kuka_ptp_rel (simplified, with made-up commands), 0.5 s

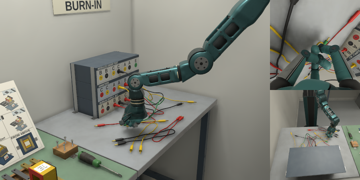R joints -29 30 47 7 -82 61, 528 183 872, 44 -30 -85, 71 -47 53, 15, tips 0 31 102, -2 -1 137, 12 -7 123. Torso joints 836. Base. Camera -129 1079 1441, 55 -77 -34, -82 -58 -1

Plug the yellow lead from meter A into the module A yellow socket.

GRIP(22.4)
SET_index({index_x 33.0, index_y 19.1, index_z 32.3})
SET_middle({middle_x -26.3, middle_y 14.9, middle_z 26.9})
